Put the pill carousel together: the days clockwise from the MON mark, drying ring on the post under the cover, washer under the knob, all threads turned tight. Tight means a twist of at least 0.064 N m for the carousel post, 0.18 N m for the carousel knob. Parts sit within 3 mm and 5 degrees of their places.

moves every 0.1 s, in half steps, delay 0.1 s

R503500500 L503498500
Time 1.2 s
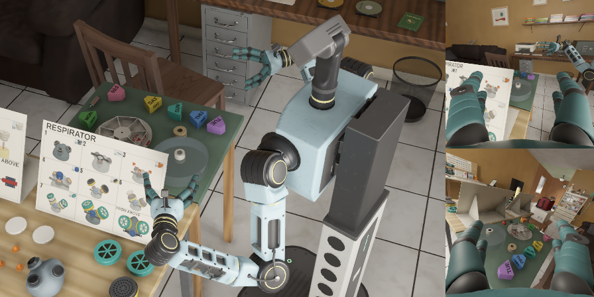C545 R513790638405507471470470591112t519434631i519566631m481566631r481434631e594828598 L462784507503507600600502497112t519566631i519434631m481434631r481566631e526818461

R503494500 L503494500
R503482500e500484500 L503482500e500484500
R500464500e500466500 L501466499e500466500
R500448500e499450501 L501448499e499450499
R501436499e499444504 L503436500e496444499
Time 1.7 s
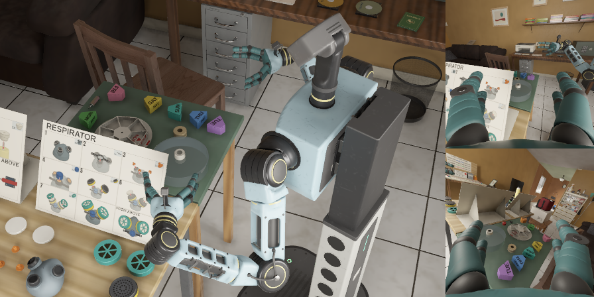C545 R513787638405507471470470591112t519434631i519566631m481566631r481434631e594827598 L462782507503507600600502497112t519566631i519434631m481434631r481566631e526816461

R503436500e499444504 L503434500e496442499
R503436500e499444504 L501436501e497442497
R503444500e500444500 L501442501e500444500
R503444500e500444500 L503444500e500444500
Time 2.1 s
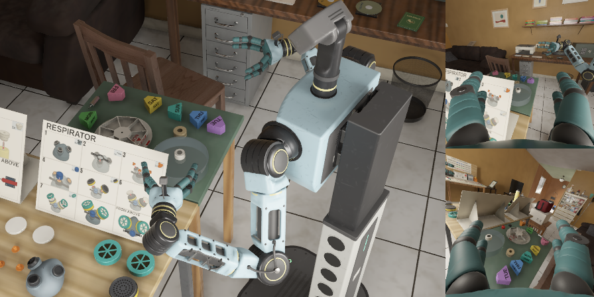C545 R513777638405507471470470591112t519434631i519566631m481566631r481434631e594817599 L462772507503507600600502497112t519566631i519434631m481434631r481566631e525807460

R503444500e501444499 L503444500e501444501
R503448500e500444497 L501448499e501444501
R503458500e503446492 L501458499e507448504
L503474500
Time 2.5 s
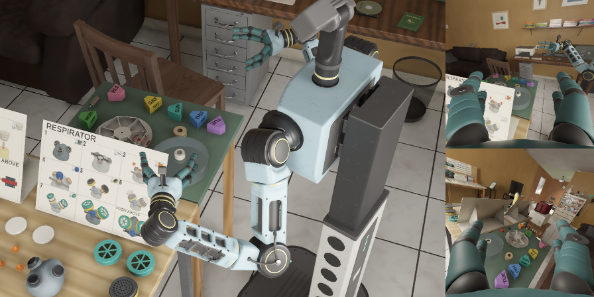C545 R513768638405507471470470591112t519434631i519566631m481566631r481434631e594808599 L462763507503507600600502497112t519566631i519434631m481434631r481566631e525798460

L503488500
hold
hold
R500496500 E498500
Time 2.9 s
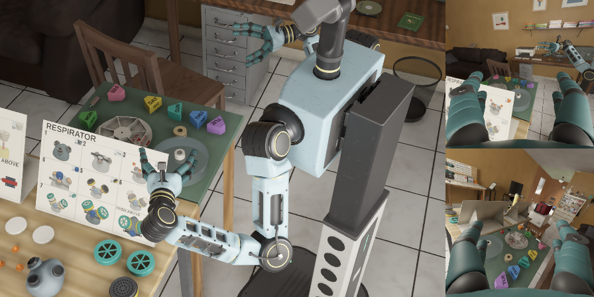C545 R514765638405507471470470591112t519434631i519566631m481566631r481434631e594804597 L462760507503507600600502497112t519566631i519434631m481434631r481566631e526794461

E481498
E451494
E417490
E392487
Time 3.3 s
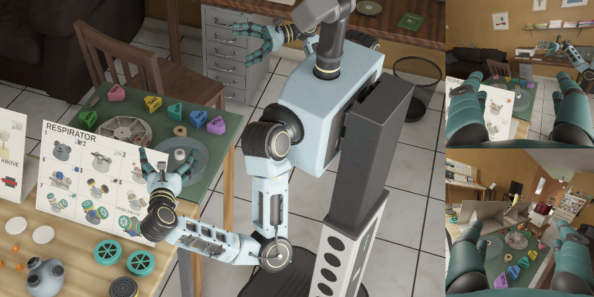C545 R513765638405507471470470591112t519434631i519566631m481566631r481434631e594804598 L462760507503507600600502497112t519566631i519434631m481434631r481566631e526794461

E385486
E399488
E431492
hold
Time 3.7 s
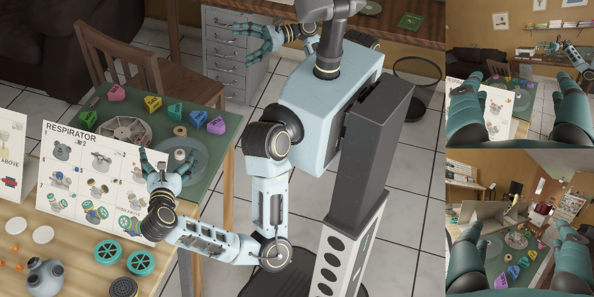C545 R513765638405507471470470591112t519434631i519566631m481566631r481434631e594804598 L462759507503507600600502497112t519566631i519434631m481434631r481566631e526794461

hold
hold
hold
hold
hold
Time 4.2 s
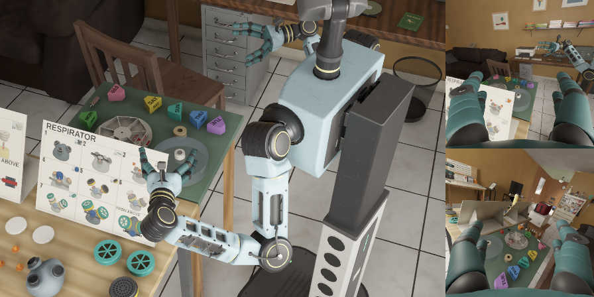C545 R513765638405507471470470591112t519434631i519566631m481566631r481434631e594804598 L462759507503507600600502497112t519566631i519434631m481434631r481566631e526794461

hold
B501495504
B502486514
B504473526
B506461538
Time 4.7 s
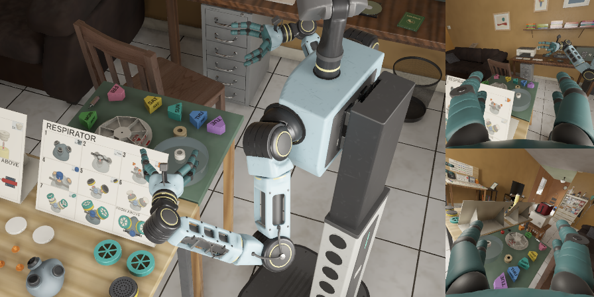C545 R512765639405507469468469590112t519434631i519566631m481566631r481434631e594804600 L464760507500507600600502500112t519566631i519434631m481434631r481566631e528794462

B508450547
R505502507 B510443555
B512437561
B513434564
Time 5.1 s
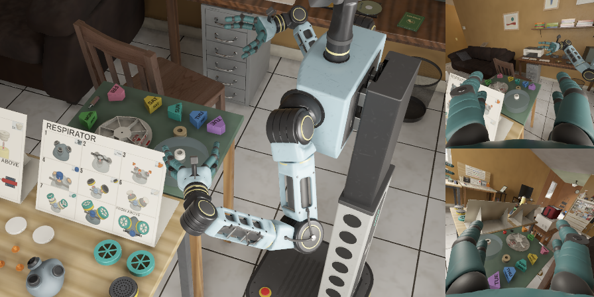C545 R508765650410507456456469584112t519434631i519566631m481566631r481434631e594804620 L479759512486507599599502514112t519566631i519434631m481434631r481566631e547794474

B512433564
B512436562
B511440558
B510447551
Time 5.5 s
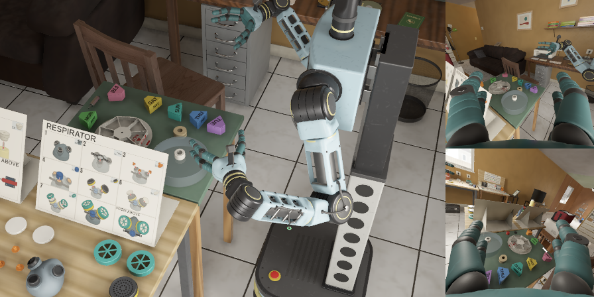C545 R499765661420507440441470575112t519434631i519566631m481566631r481434631e590804647 L496759521469507595595502531112t519566631i519434631m481434631r481566631e569794496

B507456542
B505467532
B503480520
B501491509
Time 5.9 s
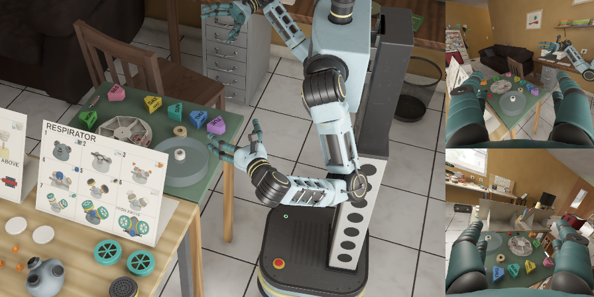C545 R493765668427507432433470568112t519434631i519566631m481566631r481434631e584804665 L505759528458507590591502542112t519566631i519434631m481434631r481566631e582794513

B500496506
B499494510
B499488518
B499482526
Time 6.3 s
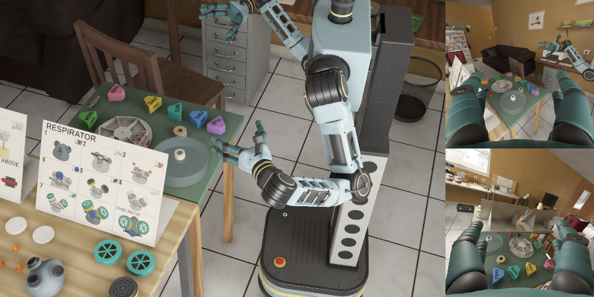C545 R491765666429507430431469566112t519434631i519566631m481566631r481434631e582804668 L507760526456507589590502544112t519566631i519434631m481434631r481566631e585794516

B498477534
B498472541
B498468547
B498464554
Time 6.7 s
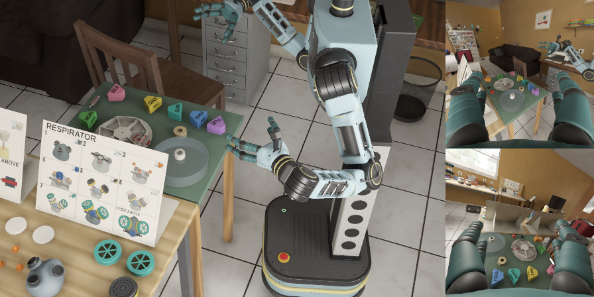C545 R488765666437507423425469559112t519434631i519566631m481566631r481434631e578804676 L518759529447507584585502553112t519566631i519434631m481434631r481566631e595794524

B498460560
B498455565
B498452570
B498449575
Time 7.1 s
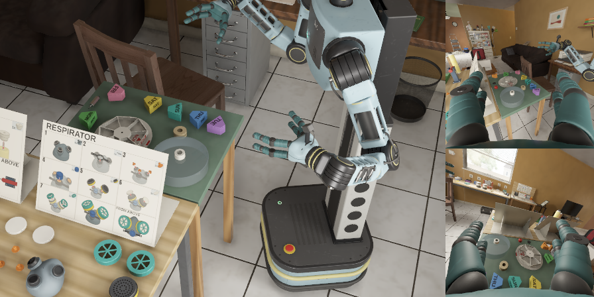C545 R481765663451507413416469545112t519434631i519566631m481566631r481434631e569804688 L535760533433507574574502567112t519566631i519434631m481434631r481566631e611794541

B499447579
B499444582
B499442585
B498441587
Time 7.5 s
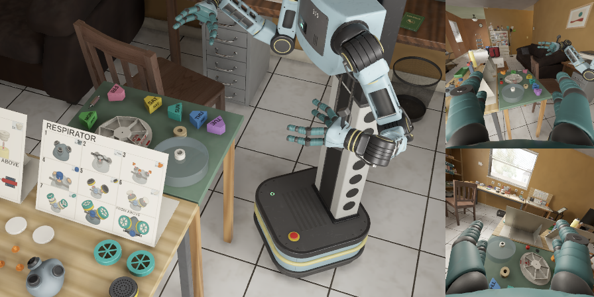C545 R473765658472507404408469525112t519434631i519566631m481566631r481434631e554804702 L555760544418507557557502582112t519566631i519434631m481434631r481566631e627794568

B498441588
B499440589
B499440589
B499440589
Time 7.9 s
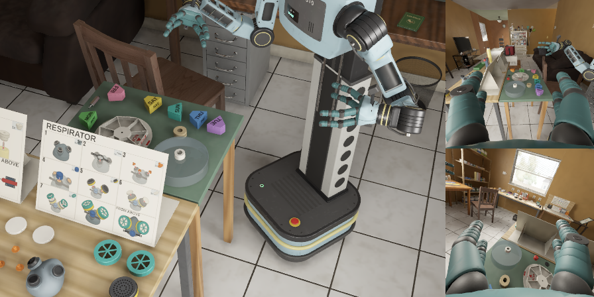C545 R467765651497507400405469501112t519434631i519566631m481566631r481434631e533804714 L575759561406507534534502594112t519566631i519434631m481434631r481566631e638794602

B499441587
B499442585
B498444582
B498447579
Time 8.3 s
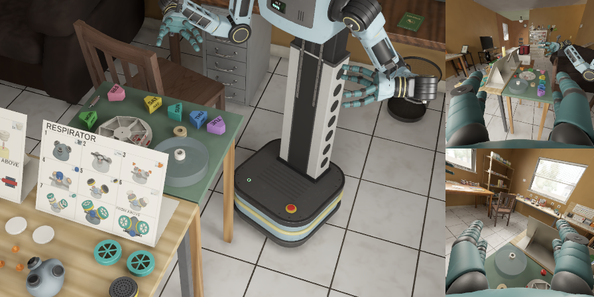C545 R461765643522507403408470477112t519434631i519566631m481566631r481434631e511804719 L588759582401507510510502599112t519566631i519434631m481434631r481566631e640794638

B498449575
B498452571
B498455566
B499460560
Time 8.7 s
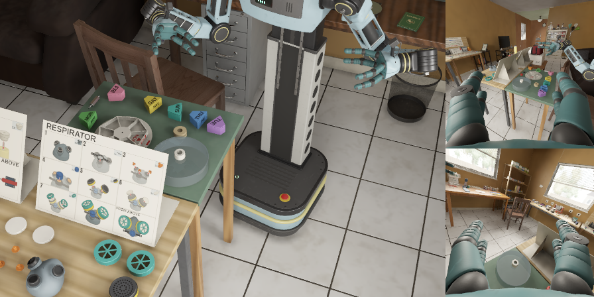C545 R459765635540507408413470460112t519434631i519566631m481566631r481434631e490804720 L595759599401507491491502600112t519566631i519434631m481434631r481566631e634794668

B498464554
B498468548
B498472541
B499477534
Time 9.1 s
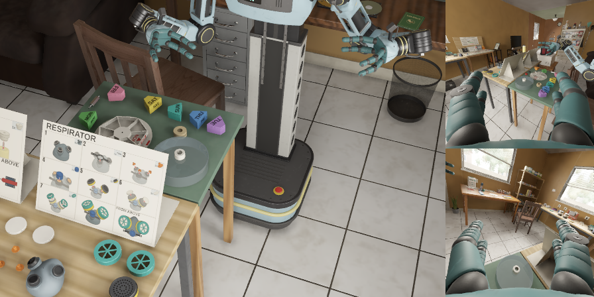C545 R458765629554507416421470447112t519434631i519566631m481566631r481434631e476804717 L599759615403507475475502597112t519566631i519434631m481434631r481566631e626794689

B499482527
B499487519
B499492511
hold
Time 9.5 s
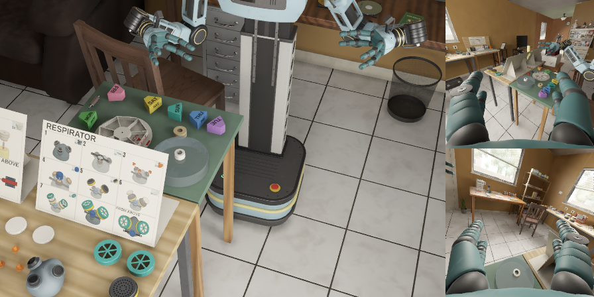C545 R458765625561507421426470440112t519434631i519566631m481566631r481434631e469804715 L599759623406507467467502594112t519566631i519434631m481434631r481566631e621794699

hold
hold
hold
hold
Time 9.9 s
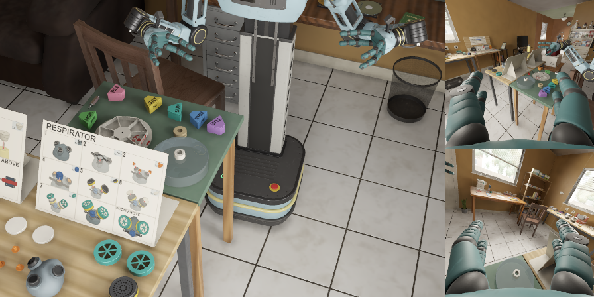C545 R459765625561507421426470440112t519434631i519566631m481566631r481434631e468804715 L600760623406507467467502594112t519566631i519434631m481434631r481566631e620794700

R475506507505508503500t500502500i500498500m500498500r500502500
R450518511515516506500t500512500i500488500m500488500r500512500
R418540516525526509500
R394564516532534509500t500511499i500489499m500489499r500511499
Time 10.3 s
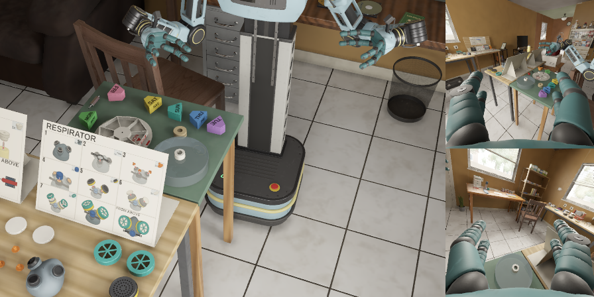C545 R454767626557512419424471442101t519442632i519559632m481559632r481441632e467804716 L599759623406507467467502594112t519566631i519434631m481434631r481566631e620794700

R379580519537540507500t500511499i500490499m500490499r500510499
R375588519540544507500t500503501i500496501m500496501r500504501e475494527
R372590519542546503500t500514500i500479500m500479500r500521500
R373590518540546502500t500504500i500494500m500494500r500506500
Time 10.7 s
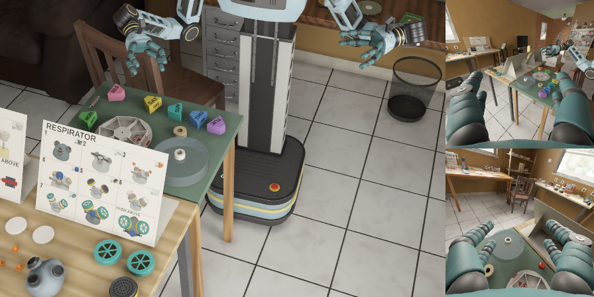C545 R435780628538531413414478455081t519452631i519549632m481549632r481451632e462803720 L599759624406507467467502594112t519566631i519434631m481434631r481566631e620794700

R373590518541546500500t500515499i500478498m500478498r500522498
R373592518540546498500t500496499i500506499m500506499r500494499
R370592518541548496500t500494500
R370592518540548495500t500492500i500511500m500511500r500489500
